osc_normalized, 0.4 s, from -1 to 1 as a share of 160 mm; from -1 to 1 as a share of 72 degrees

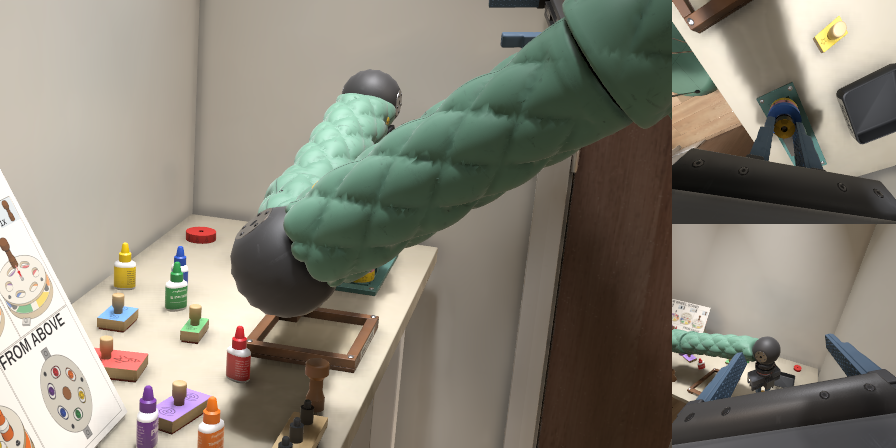R 656 -157 408, 65 76 -7, 72 -59 36, 110. L 747 9 77, 0 0 -100, 100 -7 0, 26. Base. Camera -376 1158 580, 69 -67 -29, -68 -73 7

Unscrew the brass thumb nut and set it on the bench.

[0.000, 0.000, 0.000, 0.000, 0.000, 0.000, -1.00, 0.000, 0.000, 0.000, -0.001, 0.002, -0.004, 0.31, 0.000, 0.000, 0.000]
